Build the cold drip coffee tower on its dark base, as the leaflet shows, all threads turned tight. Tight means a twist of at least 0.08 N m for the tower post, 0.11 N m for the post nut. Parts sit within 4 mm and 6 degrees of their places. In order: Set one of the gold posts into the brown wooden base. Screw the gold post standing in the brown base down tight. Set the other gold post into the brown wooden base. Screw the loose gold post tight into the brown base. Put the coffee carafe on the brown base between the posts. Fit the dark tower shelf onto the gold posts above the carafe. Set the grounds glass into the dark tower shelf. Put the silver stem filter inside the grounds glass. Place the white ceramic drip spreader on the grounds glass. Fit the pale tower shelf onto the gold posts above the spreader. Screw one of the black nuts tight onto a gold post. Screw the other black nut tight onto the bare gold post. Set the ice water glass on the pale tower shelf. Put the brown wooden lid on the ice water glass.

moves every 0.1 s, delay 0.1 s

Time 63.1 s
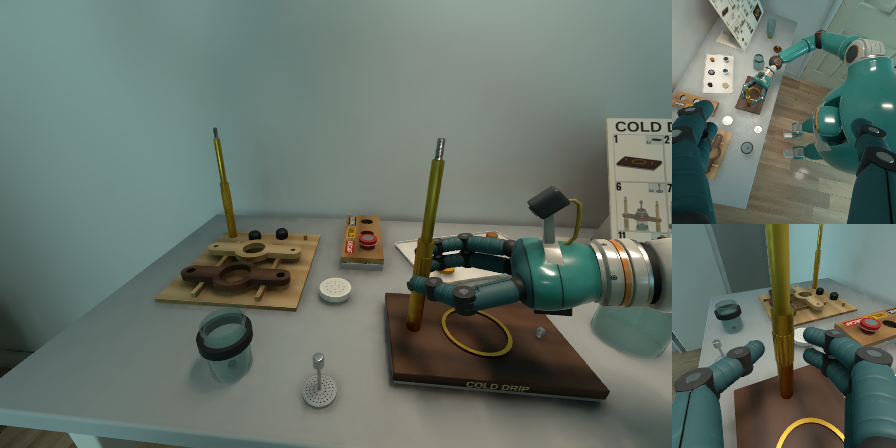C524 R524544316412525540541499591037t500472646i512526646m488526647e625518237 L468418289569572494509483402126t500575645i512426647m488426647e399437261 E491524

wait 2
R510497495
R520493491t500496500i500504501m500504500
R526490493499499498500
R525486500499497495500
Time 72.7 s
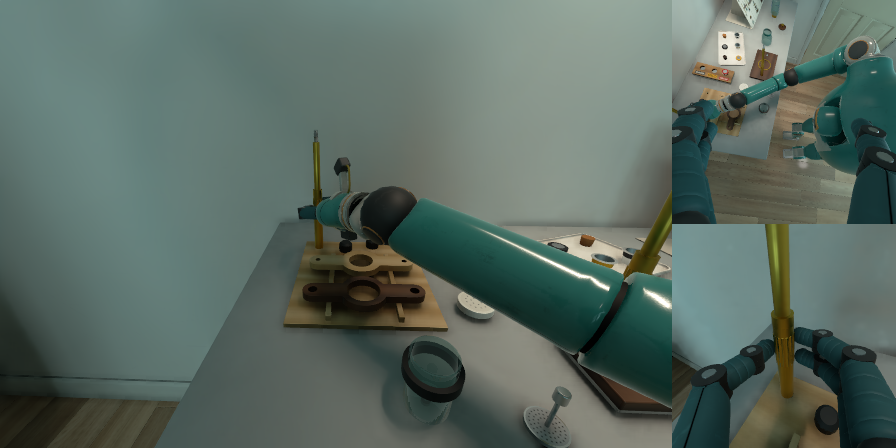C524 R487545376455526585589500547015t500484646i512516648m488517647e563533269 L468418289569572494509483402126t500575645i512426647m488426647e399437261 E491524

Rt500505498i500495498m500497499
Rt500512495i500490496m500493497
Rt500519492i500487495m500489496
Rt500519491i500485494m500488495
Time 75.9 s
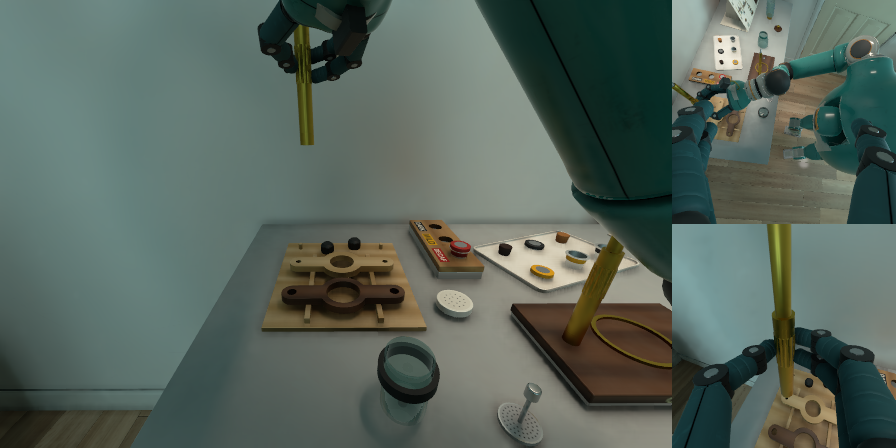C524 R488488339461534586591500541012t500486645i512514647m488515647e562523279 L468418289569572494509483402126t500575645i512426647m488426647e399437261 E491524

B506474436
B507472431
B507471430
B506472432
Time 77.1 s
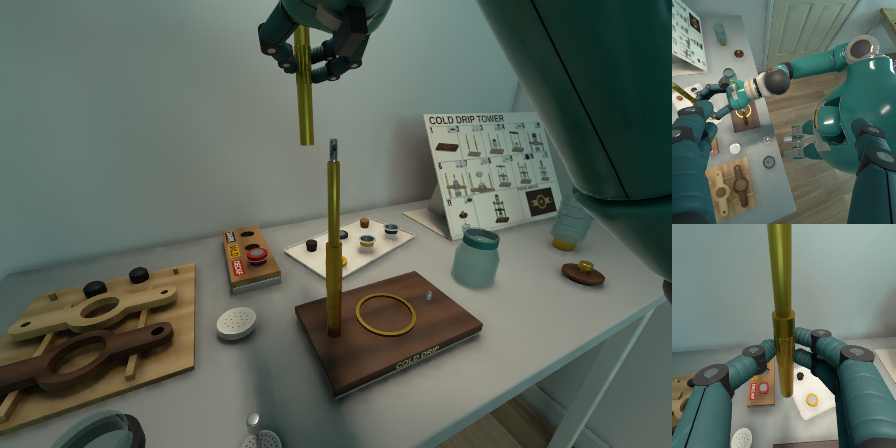C524 R488488338461534586591500541012t500486645i512514647m488515647e562523279 L468418289569572494509483402126t500575645i512426647m488426647e399437261 E491524

hold
hold
Rt500517493m500486494
hold
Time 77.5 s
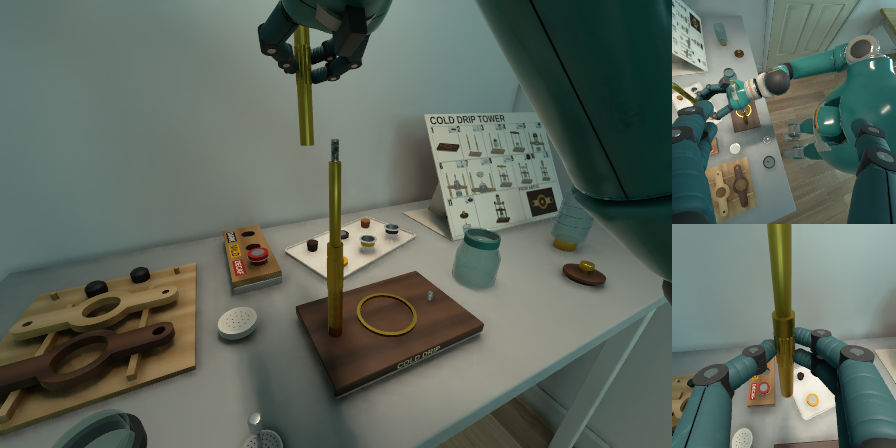C524 R488488339461534586591500541012t500486645i512514647m488515647e561523279 L468418289569572494509483402126t500575645i512426647m488426647e399437260 E491524

hold
hold
R512499500500496500500
R525499501500492500500
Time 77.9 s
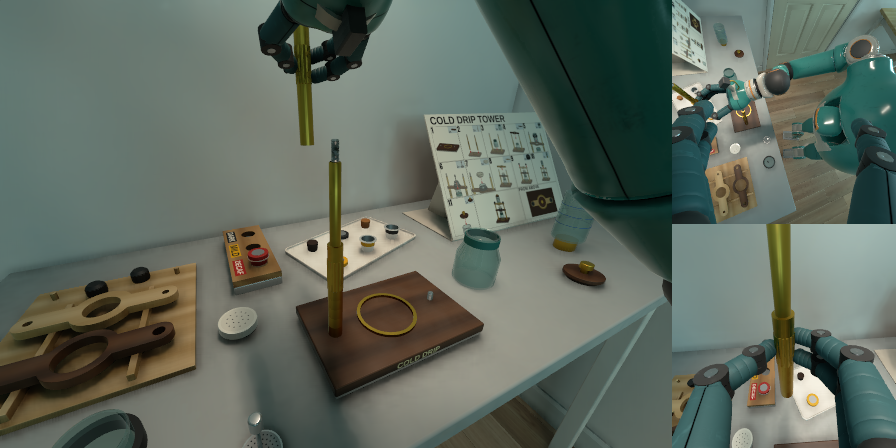C524 R489488339459534585590500543012t500486646i512514647m488515646e564523279 L468418289569572494509483402126t500575645i512426647m488426647e399437260 E491524

R537501501501488501500e548506488
R544504499501484501500e560505481
R548511497501482501500e565506471
R547520496501482501500e564505462
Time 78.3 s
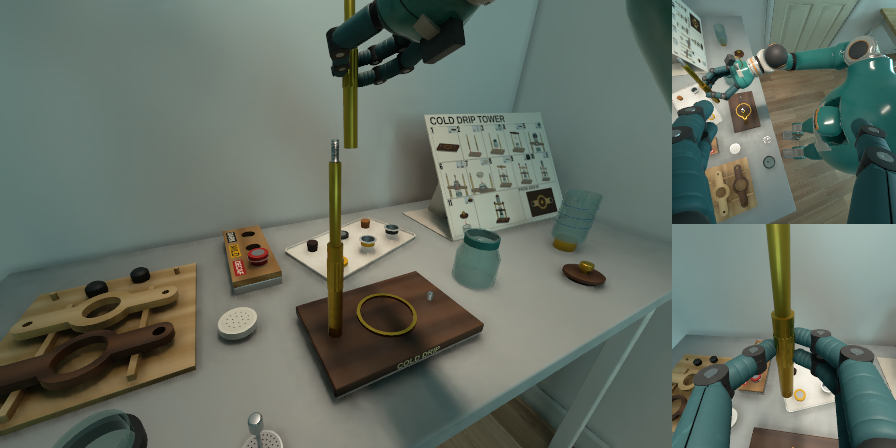C524 R507490338442533574579500562012t500486646i512514647m488515646e587526271 L468418289569572494509483402126t500575645i512426647m488426647e399437260 E491524

R541529493501483501500e557505457
R535535492501485501500e547503456
R529542491501487501500
R524544490501488501500
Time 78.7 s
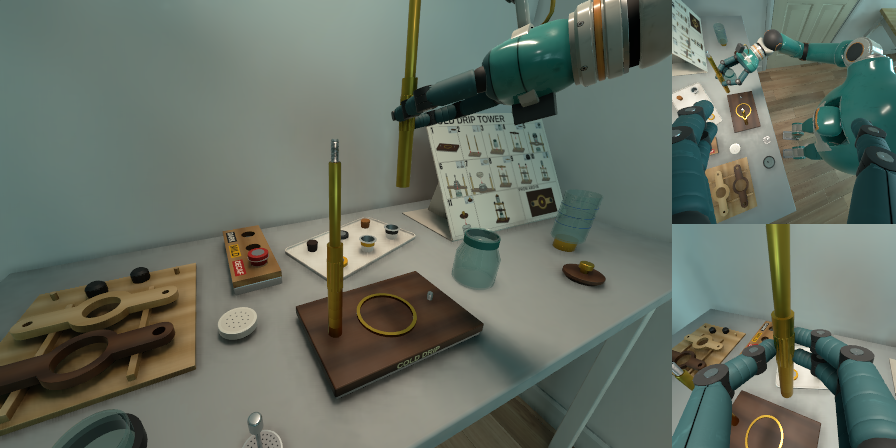C524 R523505335426531560563499578012t500486646i512514647m488515646e608527252 L468418289569572494509483402126t500575645i512426647m488426647e399437260 E491524

R521547489500489501500
R520547489500490501500
R517546490501491501500
R514542492501492501500
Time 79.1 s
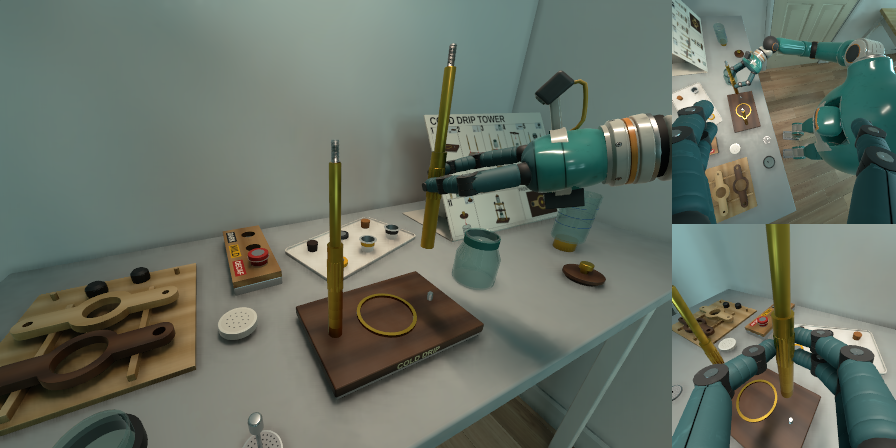C524 R531526331418529549551500586012t500486646i512514647m488515646e614529239 L468418289569572494509483402126t500575645i512426647m488426647e399437260 E491524

R508533495500494500500
R503524498
R500513499
hold
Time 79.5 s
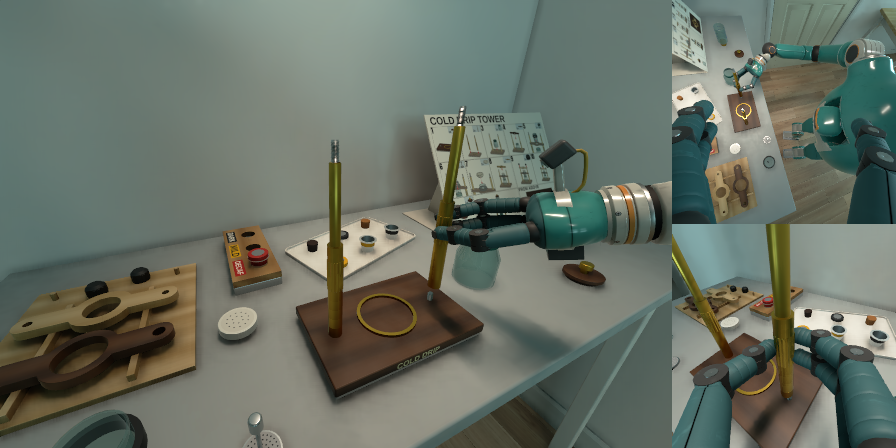C524 R534537330415529544546500589012t500486646i512514647m488515646e613532235 L468418289569572494509483402126t500575645i512426647m488426647e399437260 E491524

hold
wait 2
R500505501501500500500
R500510502502500500500
R499511501
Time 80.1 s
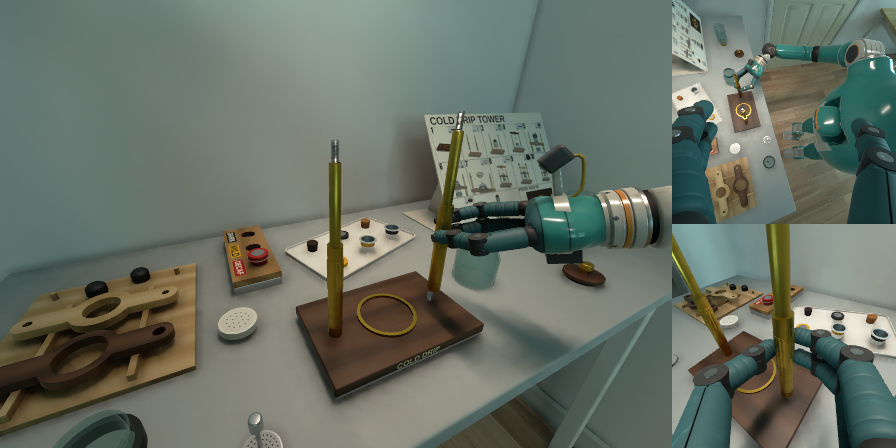C524 R534539330415529545546499589012t500486646i512514647m488515646e612533235 L468418289569572494509483402126t500575645i512426647m488426647e399437260 E491524

R499509500
R500505500
hold
hold
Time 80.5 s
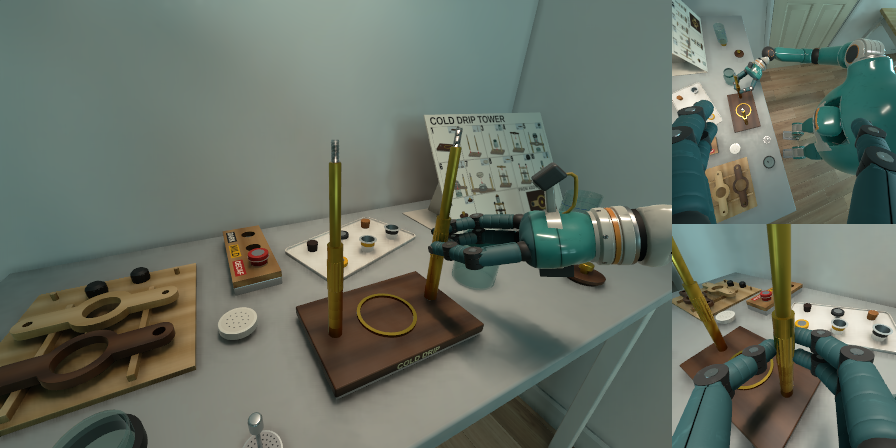C524 R533542330415528545546498589013t500485646i512515647m488515646e610534234 L468418289569572494509483402126t500575645i512426647m488426647e399437260 E491524

R500501500t500509496i500492497m500493497
Rt500499500i500499500m500499500
Rt500499500i500501500m500501500
Rt500498500i500503500m500503500
Rt500497500i500504500m500504500
Rt500492500i500507500m500507500
R500499500t500494500i500505500m500505500
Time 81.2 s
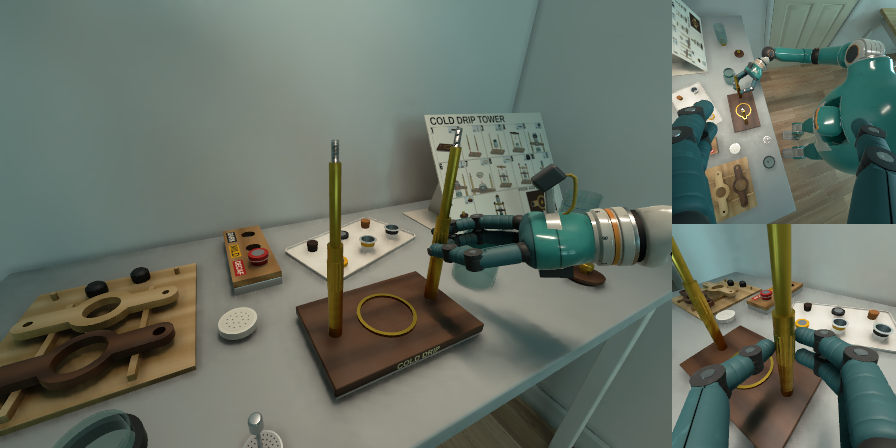C524 R533542330415528545546498589022t500480646i512519647m488520647e610534234 L468418289569572494509483402126t500575645i512426647m488426647e399437260 E491524

Ri500503499m500502500
hold
hold
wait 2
R500492500498500496500t500499499i500501500m500501500
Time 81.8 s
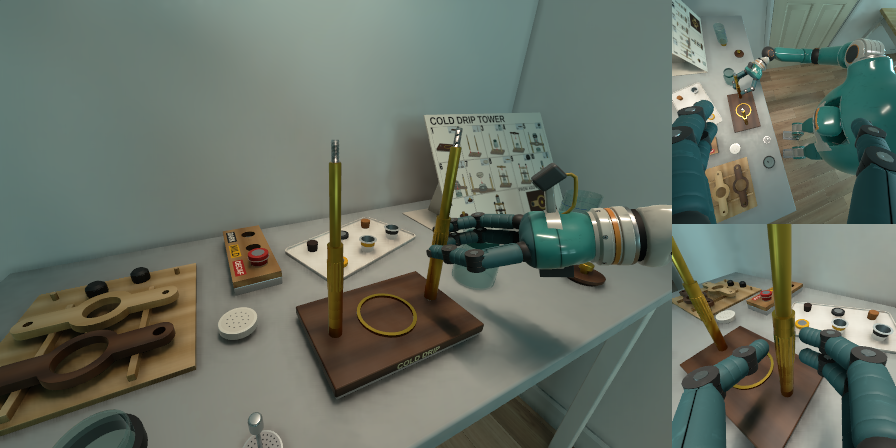C524 R533542330415528545546498589029t500477646i512522646m488522647e610534234 L468418289569572494509483402126t500575645i512426647m488426647e399437260 E491524

R500483501496500492500
R500474502494500488500t500499500
R499469501492500486500
R500465501491500484500
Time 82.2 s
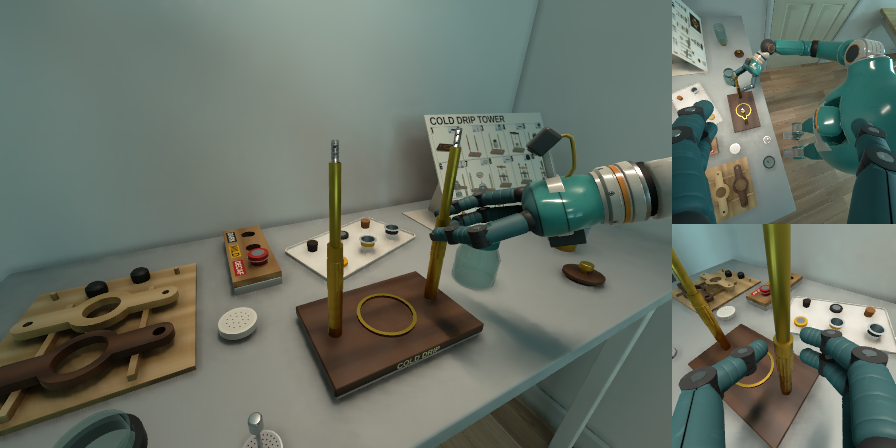C524 R533532330421545542546498589031t500476646i512523646m488523647e618523244 L468418289569572494509483402126t500575645i512426647m488426647e399437260 E491524

R500465502491500484500
R499468502491500484500
R499473501491500483500
R499479501491500483500
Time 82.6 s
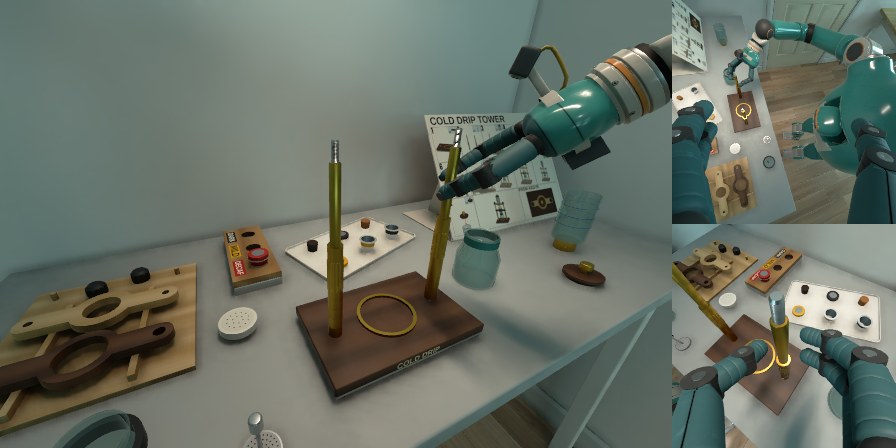C524 R533519331436569534545498589031t500476646i512523646m488523647e620506260 L468418289569572494509483402126t500575645i512426647m488426647e399437260 E491524

R498486500491500484500
R498492500491500484500
R497494500491500483500
R497494500491501483500
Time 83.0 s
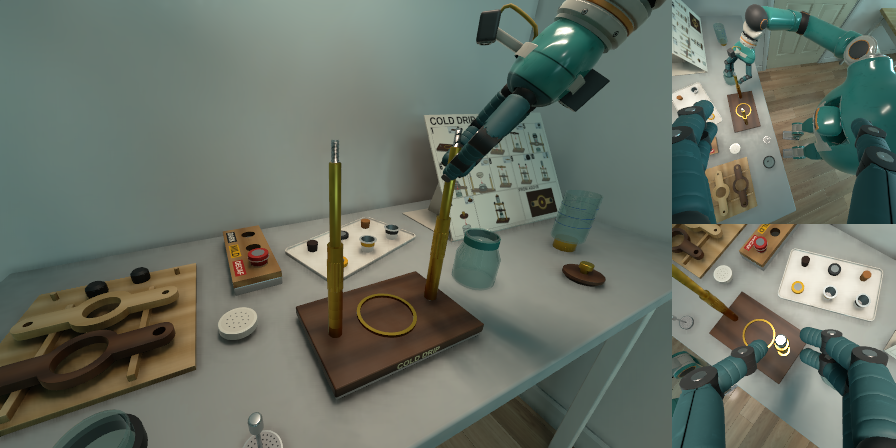C524 R533515330456587524545498589031t500476646i512523646m488523647e614495274 L468418289569572494509483402126t500575645i512426647m488426647e399437260 E491524

R497495500491501484500
R497496500491500484500
R496496500491499484500
R496495501491500484500e476474522
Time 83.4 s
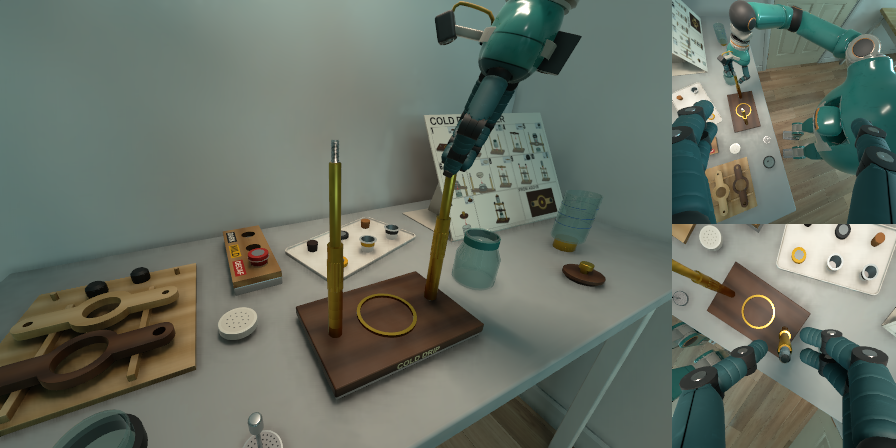C524 R533514330479597512545499589031t500476646i512523646m488523647e603487285 L468418289569572494509483402126t500575645i512426647m488426647e399437260 E491524

R497496501492500485500e479471519
R498497500494500488500e482478513
R499498500496500491500
R500498500
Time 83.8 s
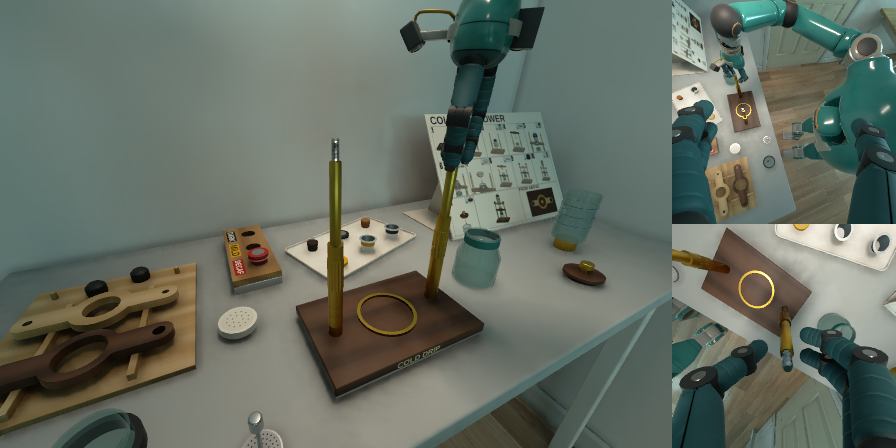C524 R532512330498600503545498589031t500476646i512523646m488523647e595478291 L468418289569572494509483402126t500575645i512426647m488426647e399437260 E491524

R500501500499500499500
hold
hold
R498502499t500505500i500496500m500496500e501495500
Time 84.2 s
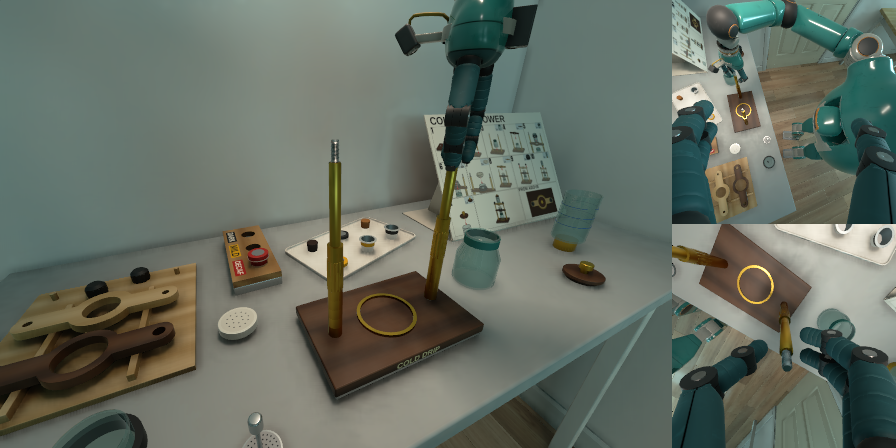C524 R532513330499600502545498589031t500476646i512523646m488523647e594477292 L468418289569572494509483402126t500575645i512426647m488426647e399437260 E491524

R497505499499497500500t500506500m500495500e502491500
R499503500499479500500t500506500i500496500m500495500e506479499
R501501500500460501500i500495500m500496500e507478498
R502499500500451501500t500504498i500498499m500497499
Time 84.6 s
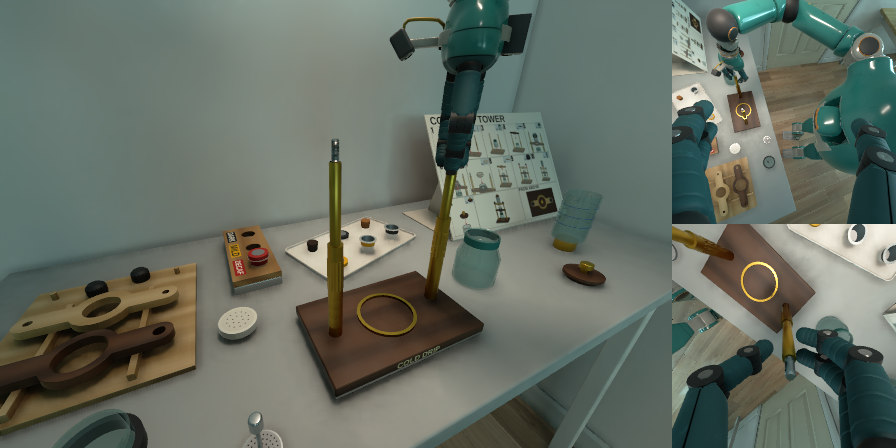C524 R532514330499600501516499599019t500482646i512518646m488518647e596470291 L468418289569572494509483402126t500575645i512426647m488426647e399437260 E491524

R502500500500449500500t500501500i500498500m500498500
R502501500500449500500
R501500501500450500500
R501500501500449500500
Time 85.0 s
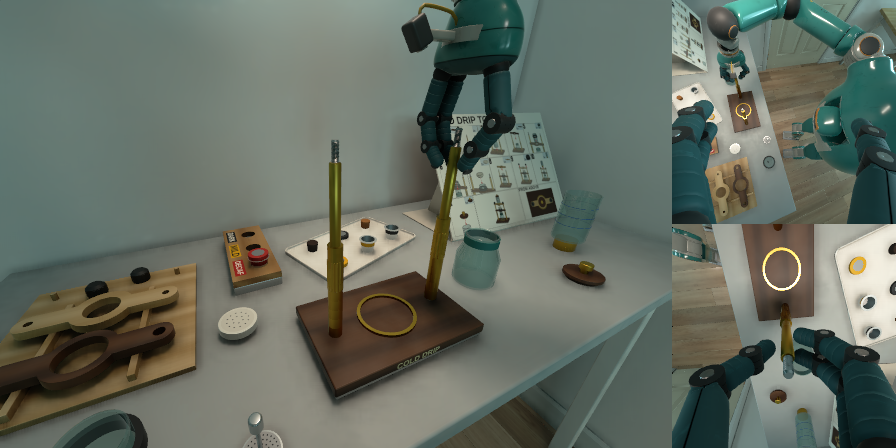C524 R533514330499600501443499582017t500483646i512517646m488516647e596470291 L468418289569572494509483402126t500575645i512426647m488426647e399437260 E491524

R501500501501449500500e501497500
R501500501501450500500
R501500502500450500500
R500500502500449500500
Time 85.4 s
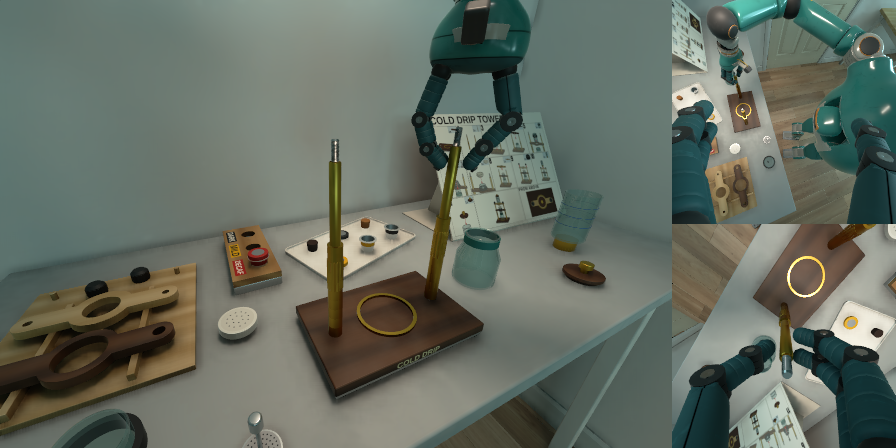C524 R533514331499600501402498520017t500483646i512517646m488516647e597470291 L468418289569572494509483402126t500575645i512426647m488426647e399437261 E491524

R500500501500449500500
R500500501500449500500
R499500501501449500500e499497501
R499500501501449500500
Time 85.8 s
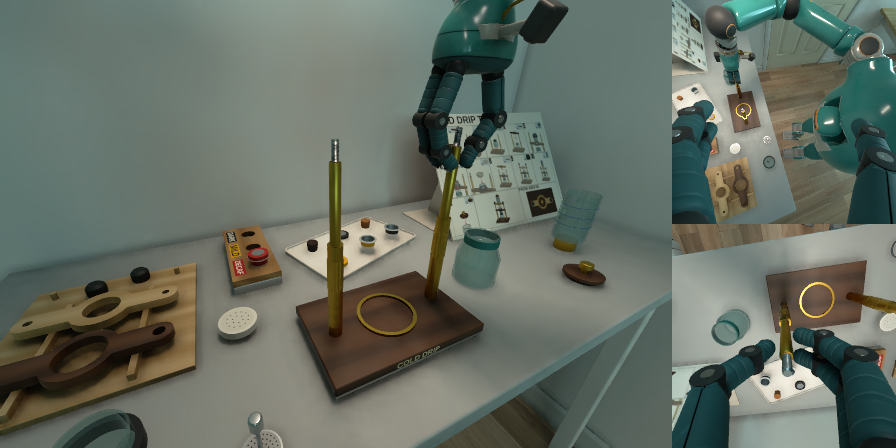C524 R533514331499600501416499446017t500483646i512517646m488516647e596470291 L468418289569572494509483402126t500575645i512426647m488426647e399437261 E491524

R499500501500449500500
R499500501500450500500
R498500501501449500500t500505500i500496500m500496500
R498500501501449500500m500495500
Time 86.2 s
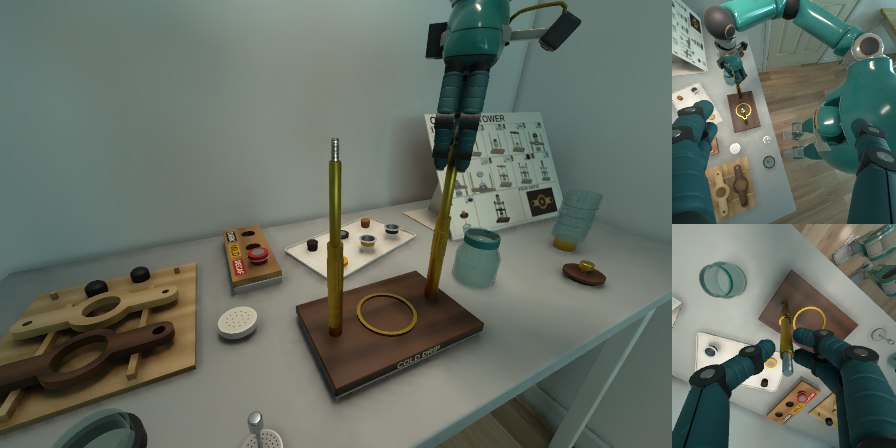C524 R532514332499600501476500403015t500484646i512516646m488515647e596470292 L468418289569572494509483402126t500575645i512426647m488426647e399437261 E491524

R498500500500449500500t500506500i500495500m500495500
R499500500500449500500t500506500i500495500m500495500e499496500
R499500500501453500500t500505500i500499500m500495500
R499499500501471500500t500501500i500501500m500495500
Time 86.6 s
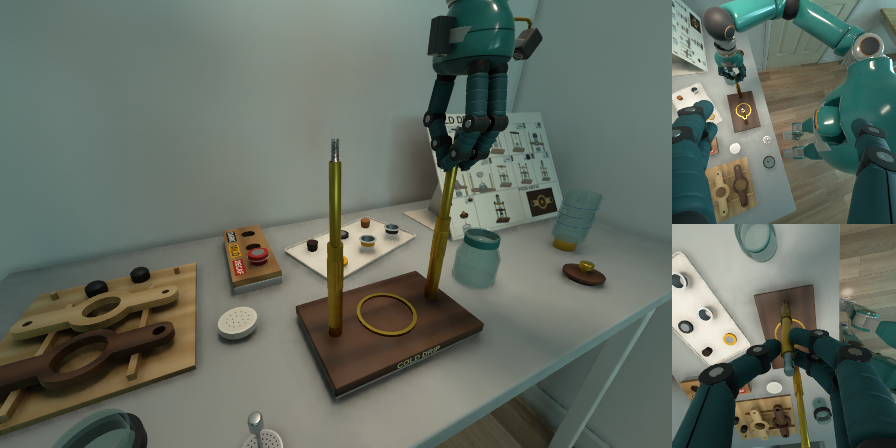C524 R532514332499600501548501412004t500491646i512512647m488509647e595469292 L468418289569572494509483402126t500575645i512426647m488426647e399437260 E491524

Rt500502499i500498499m500499499
R500500500500498500500t500505498i500494499m500498499
Rt500508496i500492497m500497498
Rt500508496i500492497m500496498
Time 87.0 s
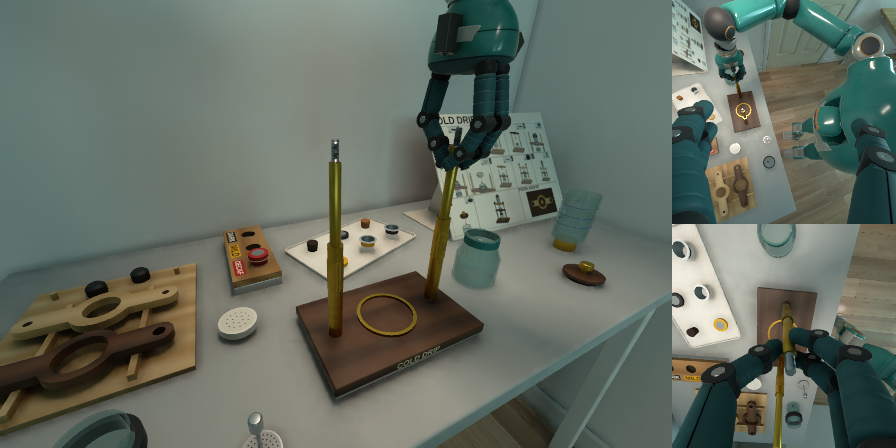C524 R531514332499600501557501418001t500492646i512512647m488508646e595469292 L468418289569572494509483402126t500575645i512426647m488426647e399437260 E491524

R500500500500504500500m500496498
R501500500500522500500t500505498i500495498m500497499
R501500500499542500500
R501500500499550500500
